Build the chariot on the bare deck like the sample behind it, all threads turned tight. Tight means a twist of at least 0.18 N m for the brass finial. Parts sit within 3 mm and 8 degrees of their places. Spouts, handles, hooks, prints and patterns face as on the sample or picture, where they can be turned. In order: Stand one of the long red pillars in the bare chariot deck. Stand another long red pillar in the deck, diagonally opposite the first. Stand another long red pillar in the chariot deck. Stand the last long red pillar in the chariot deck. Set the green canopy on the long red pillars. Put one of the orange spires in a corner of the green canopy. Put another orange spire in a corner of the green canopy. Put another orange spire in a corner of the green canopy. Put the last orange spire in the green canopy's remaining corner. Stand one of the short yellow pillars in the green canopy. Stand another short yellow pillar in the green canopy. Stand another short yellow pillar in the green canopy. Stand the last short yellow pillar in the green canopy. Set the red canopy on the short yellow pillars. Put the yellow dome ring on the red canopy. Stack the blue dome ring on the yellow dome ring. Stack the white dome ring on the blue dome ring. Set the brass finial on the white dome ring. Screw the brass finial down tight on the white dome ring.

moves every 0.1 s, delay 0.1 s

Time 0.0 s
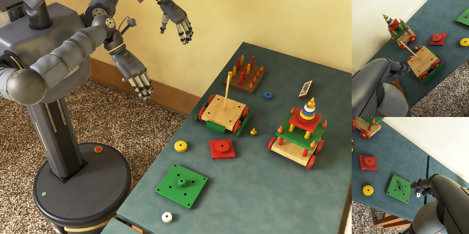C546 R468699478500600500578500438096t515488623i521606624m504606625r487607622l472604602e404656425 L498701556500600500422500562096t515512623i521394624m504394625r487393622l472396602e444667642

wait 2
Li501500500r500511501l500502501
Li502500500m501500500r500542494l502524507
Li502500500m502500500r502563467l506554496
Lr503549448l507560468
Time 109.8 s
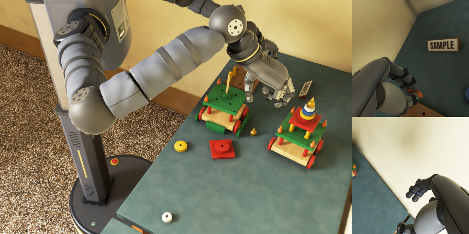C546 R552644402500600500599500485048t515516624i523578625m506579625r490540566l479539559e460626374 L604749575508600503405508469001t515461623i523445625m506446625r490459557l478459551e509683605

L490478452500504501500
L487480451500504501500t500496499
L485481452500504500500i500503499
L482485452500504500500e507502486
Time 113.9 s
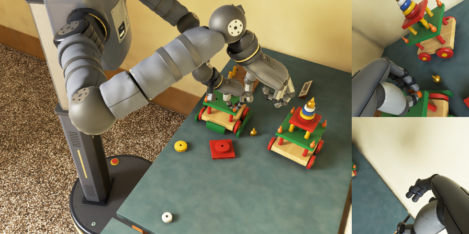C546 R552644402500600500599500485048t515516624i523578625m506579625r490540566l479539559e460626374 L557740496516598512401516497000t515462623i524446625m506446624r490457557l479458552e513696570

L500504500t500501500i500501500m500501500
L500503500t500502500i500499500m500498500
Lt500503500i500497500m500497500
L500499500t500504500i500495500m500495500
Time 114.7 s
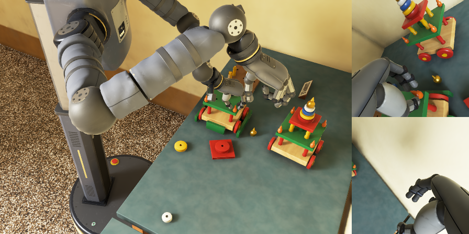C546 R552644402500600500599500485048t515516624i523578625m506579625r490540566l479539559e460626374 L557740496516598512401516497020t515470623i524436625m506436624r490458559l478460554e513696570

L502478502l501502503
L514475508m500499500r500501503l501501503
L526474516499500500500r500500502l500500502
L531478528498500501500e509482526
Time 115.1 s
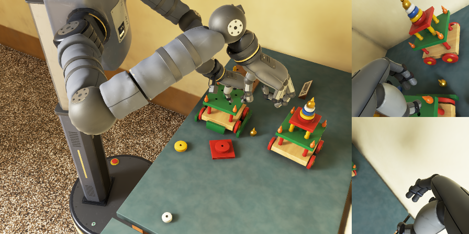C546 R552644402500600500599500485048t515516624i523578625m506579625r490540566l479539559e460626374 L558732497516598512401516497027t515474624i524432625m506432625r490460564l479461558e516693572

L530484538498500501500
L524491545498500500500
L516498549498500500500
L509505552498500500500e485491547
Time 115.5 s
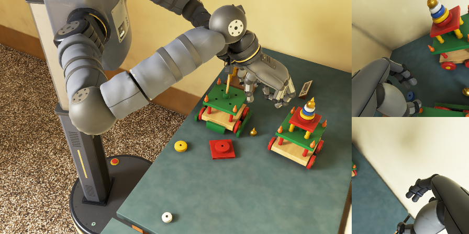C546 R552644402500600500599500485048t515516624i523578625m506579625r490540566l479539559e460626374 L572723513515598509401515497028t515474624i524432625m506432625r490460566l479461560e517687585

L504510552
L499515551498500501500
L496518549
L493520548498500500500
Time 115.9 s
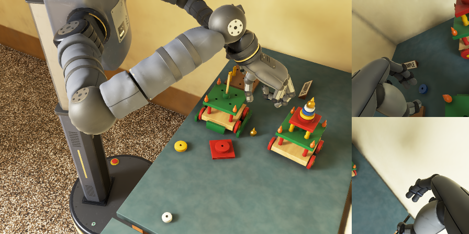C546 R552644402500600500599500485048t515516624i523578625m506579625r490540566l479539559e460626374 L574727535514599507401515496028t515474624i524432625m506432625r490460566l479461560e509684605

L491522547498500500500e473488536
L489524546e474486533
L487527545499500501500
L486529542498500501500
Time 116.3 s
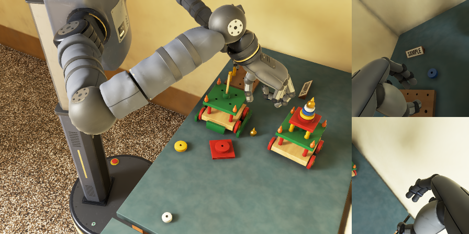C546 R552644402500600500599500485048t515516624i523578625m506579625r490540566l479539559e460626374 L571737556514599504401514496028t515474624i524432625m506432625r490460566l479461560e497679621

L486530539498500501500
L488530531498500501500
L491528522
L495517512
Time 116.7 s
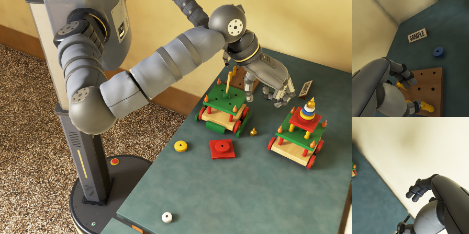C546 R552644402500600500599500485048t515516624i523578625m506579625r490540566l479539559e460626374 L566748571513599502401513496028t515474624i524432625m506432625r490460566l479461560e487675629

hold
hold
hold
L500500499
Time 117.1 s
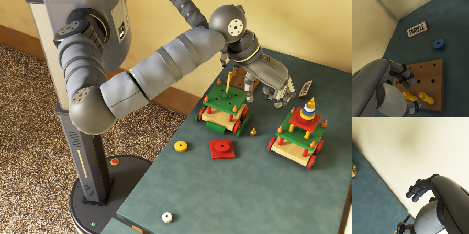C546 R552644402500600500599500485048t515516624i523578625m506579625r490540566l479539559e460626374 L564754575512599501401512496028t515474624i524432625m506432625r490460566l479461560e485676630

hold
L500508500t500495500i500504500m500505500
L501522499499500500500
L501528499t500495500i500504500m500505500
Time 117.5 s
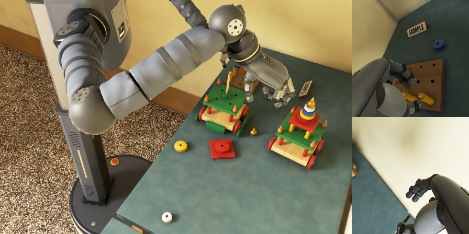C546 R552644402500600500599500485048t515516624i523578625m506579625r490540566l479539559e460626374 L564756575512599501401512496025t515473624i524433625m506433625r490460566l479461560e485677629

L500522499t500496500i500504500m500505500
L500513500t500496500i500504500m500505500
Lt500496500i500504500m500505500
Lt500496500i500505500m500504500
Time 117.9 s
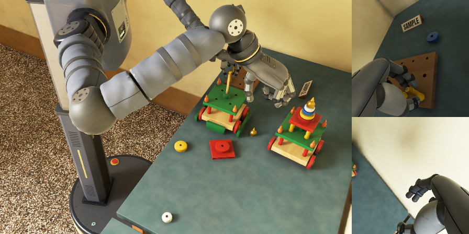C546 R552644402500600500599500485048t515516624i523578625m506579625r490540566l479539559e460626374 L564765575512599500401512496013t515467624i524438625m506440625r490460566l479461560e485682626

Lt500498500i500503500m500501500
Lt500495499m500502499
Lt501491497i499502499m500504498r500500497l500500497
L500498500t501489496i498504498m500506497l501500497
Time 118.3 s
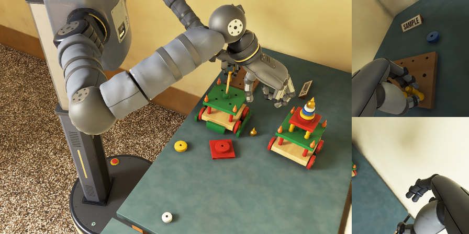C546 R552644402500600500599500485048t515516624i523578625m506579625r490540566l479539559e460626374 L564765575512599500401512496008t515465625i524442625m506442626r490460566l479461560e485682626

L500495500r500500497e502494502
L500490500t501490497i499506498m500506498r500500497l501499498
L500486500l501499498
L499479496500504500500t500490497r500500497l500500498
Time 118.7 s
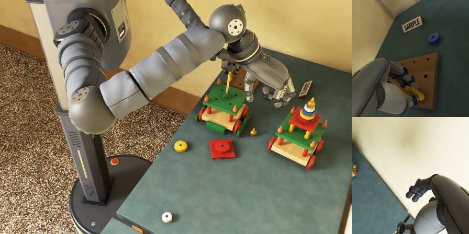C546 R552644402500600500599500485048t515516624i523578625m506579625r490540566l479539559e460626374 L564763575512599500401512496005t516463624i523442625m507443625r490460562l479460556e486680627

L499470489500510500500r500499497l500500498
L499464479500514500500
L499464467500515500500r500499497l500499498
L498467458500515500500
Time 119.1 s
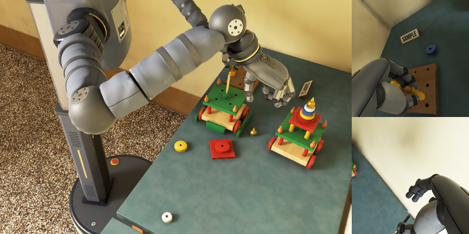C546 R552644402500600500599500485048t515516624i523578625m506579625r490540566l479539559e460626374 L564751570512599499401513508005t515463624i524442625m507444625r490459559l479460554e486674630

L498470454500515500500
L498474452500516500500r500499499l500499499e520499489
L498477451500516500500e523500485
L498480449500515500500e525504481
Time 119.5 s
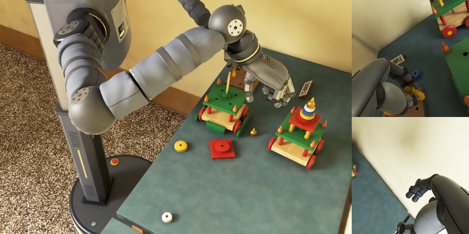C546 R552644402500600500599500485048t515516624i523578625m506579625r490540566l479539559e460626374 L563739553512599497405513528005t515463624i524442625m507444625r490458557l478459552e493673627

L498484448500515500500
L498491451500515500500
L499498457499515500500
L499502470499512500500
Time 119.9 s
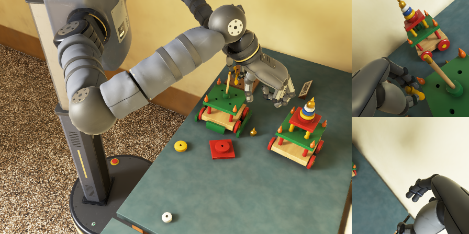C546 R552644402500600500599500485048t515516624i523578625m506579625r490540566l479539559e460626374 L562731528511599494415513552005t515463624i524442625m507444625r490458556l478458551e504675617

L500501487500506500500
hold
hold
hold
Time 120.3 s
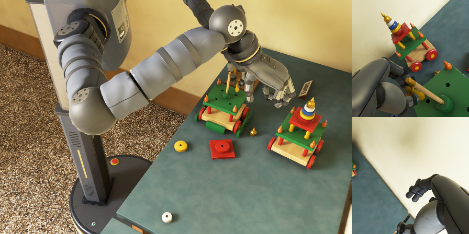C546 R552644402500600500599500485048t515516624i523578625m506579625r490540566l479539559e460626374 L562731520510599493422512561005t515463624i524442625m507444625r490458556l478458551e508677613

hold
L498508500
L497515501500500499500
L498513501
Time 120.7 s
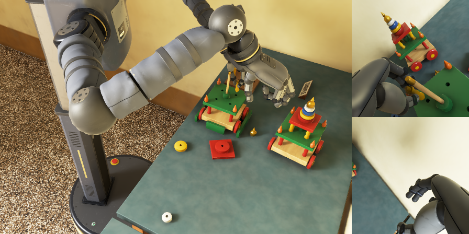C546 R552644402500600500599500485048t515516624i523578625m506579625r490540566l479539559e460626374 L562733520510599493422513561005t515463624i524442625m507444625r490458556l478458551e507677613

L501506501
L502504500
L502505500
L501506500
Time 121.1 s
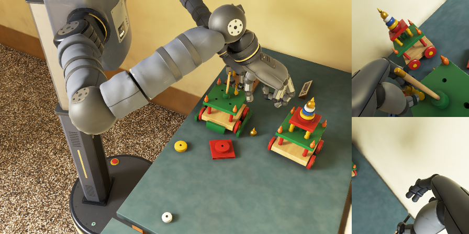C546 R552644402500600500599500485048t515516624i523578625m506579625r490540566l479539559e460626374 L562737520511599493422513561005t515463624i524442625m507444625r490458556l478458551e506679612

L500507500
hold
L500505501500500500500
Li499504499m499506497r500499499
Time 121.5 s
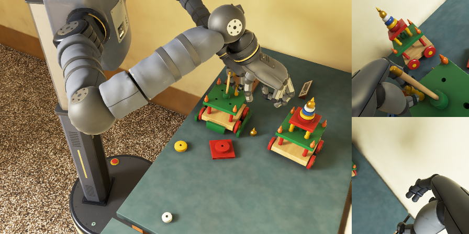C546 R551644402500600500599500485048t515516624i523578625m506579625r490540566l479539559e460626374 L562738520512599492422514561005t515463624i524442625m507444625r490458556l478458551e506680612

hold
L501500500500500500500
hold
hold
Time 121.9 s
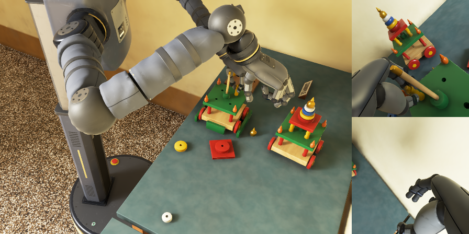C546 R552644402500600500599500485048t515516624i523578625m506579625r490540566l479539559e460626374 L562738520512599492422514561005t515463624i524442625m506444625r490457556l478458551e506680612

L500501500
hold
R500500500 L500500500
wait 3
Lt500493498i499504499m500504498
L500502500t500498499i500501499m500501499
L499503501t500501500i500499500m500499500
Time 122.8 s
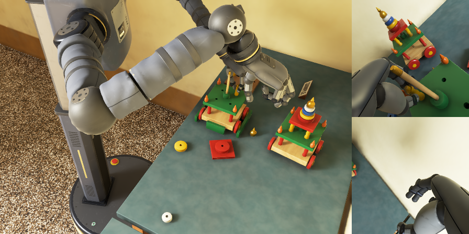C546 R552644402500600500599500485048t515516624i523578625m506579625r490540566l479539559e460626374 L562738520512599492422514561005t515463624i524442625m506444625r490457556l478458551e506680612

L499503501t500502500i500498500m500498500
Lt500503500i500497500m500497500
L500502500t500504500i500496500m500496500
hold
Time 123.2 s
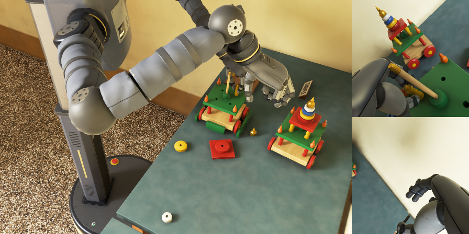C546 R552644402500600500599500485048t515516624i523578625m506579625r490540566l479539559e460626374 L562739520512599492422514561011t515466624i524439625m506441625r490457556l478458551e505680612

Li500499500m500497500r500501502l500501501
L500498500500500501500t500502500r500503503l500500503
L500493499501500502500r500502506l500501504
L500488499502500504500m500499500r500501504
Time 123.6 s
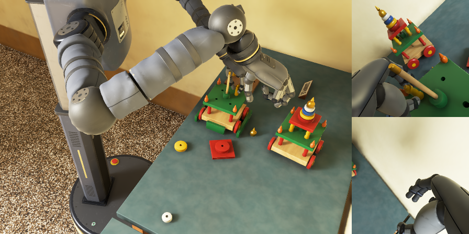C546 R552644402500600500599500485048t515516624i523578625m506579625r490540566l479539559e460626374 L562738520511599492422513561016t515469624i524437625m506437625r490459558l478459553e506680612

L501485499503500505500l501502504
L501486499503500504500r500500502
L500491499502500502500l501501503
Lr500500502
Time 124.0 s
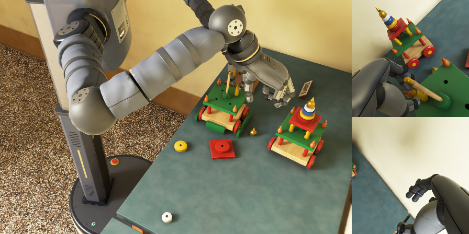C546 R552644402500600500599500485048t515516624i523578625m506579625r490540566l479539559e460626374 L562733520505600496421507561017t515469624i524437625m506437625r490460562l479461557e509677611

Lr500500502
Lr500500502l500500501
Lt500497500i500504500m500504500r500500502
Lt500496500i500505500
Li500505500m500505500
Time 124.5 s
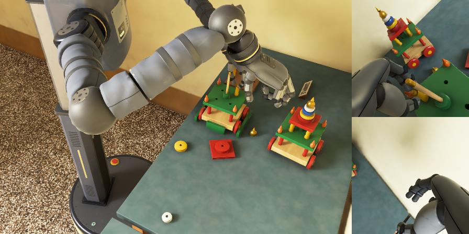C546 R552644402500600500599500485048t515516624i523578625m506579625r490540566l479539559e460626374 L562732520505600497421506561014t515468624i524439625m506439625r490460566l479461560e509676611

Lt500497500i500504500m500504500
Lt500497500m500503500
Lt500500499i499501500m500501500
Lt500497499i499502499m500502499r500500499l500500499
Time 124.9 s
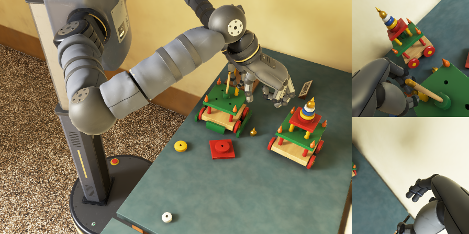C546 R552644402500600500599500485048t515516624i523578625m506579625r490540566l479539559e460626374 L562732520505600497421506561006t515464624i524444625m506443625r490460566l479461560e509676611

Lt501493498i499504499m500503498r500500497l501500497
Lt501492498i499504499m500504498
Lr500500497l501499497
Lt500496499r500500497l501500497
Li500504499m500502500l500500498
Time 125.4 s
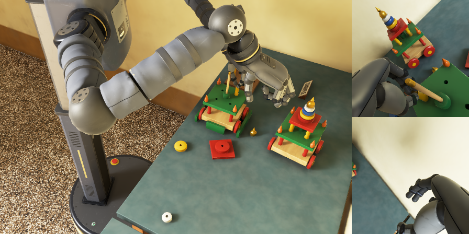C546 R552644402500600500599500485048t515516624i523578625m506579625r490540566l479539559e460626374 L562733520505600497421506561001t515461623i523445625m506445624r491460563l479461556e509676611

Lr500500497l500500498
Ll500500498
L500501500
L499504500t501495499m500502499r499499498l500499499
